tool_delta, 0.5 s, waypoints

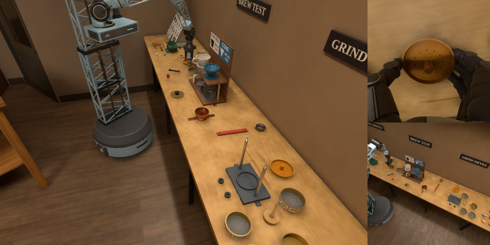R 49 911 2063, -1 100 -1, 0 1 100, 111, tips 0 -68 176, 30 58 178, 0 66 178, -30 57 178. Base. Camera 1738, 0 63 77, 100 0 0

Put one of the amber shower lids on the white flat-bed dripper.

R500499449500500500485t500513500i500489499m500491500r500489499 B500500500
